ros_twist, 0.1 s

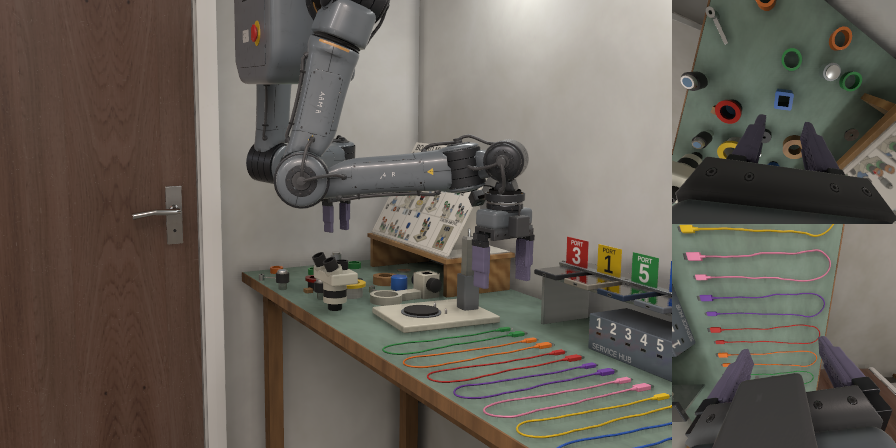R 270 -379 194, 0 0 -100, -96 -27 0, 94. L 266 505 148, 0 -1 -100, 91 42 0, 50. Base. Camera -492 -1664 528, 33 93 -16, 94 -33 0

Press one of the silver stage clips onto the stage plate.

right_twist: {linear: {x: 0.000, y: 0.000, z: 0.000}, angular: {x: 0.00, y: 0.00, z: 0.00}}
right_gripper: {position: 0.094}
left_twist: {linear: {x: -0.220, y: 0.070, z: -0.069}, angular: {x: 0.08, y: 0.03, z: 0.73}}
left_gripper: {position: 0.050}
cmd_vel: {linear: {x: 0.000, y: 0.000}, angular: {z: 0.00}}
